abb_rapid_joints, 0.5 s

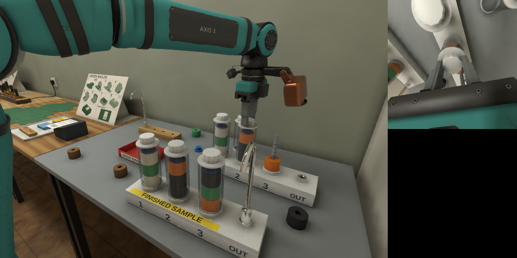R joints 29 9 85 0 86 76, 665 -331 201, 1 1 -100, 97 -26 0, 36. Camera 83 -430 396, 83 41 -37, 44 -90 -1
MoveAbsJ [28.9,8.7,85.3,0.5,85.7,76.2], vmax, fine, tool0;
g_MoveTo 36.4;

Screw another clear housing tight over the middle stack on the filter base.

MoveAbsJ [28.9,8.6,85.4,0.2,85.7,77.5], vmax, fine, tool0;
g_MoveTo 52.3;
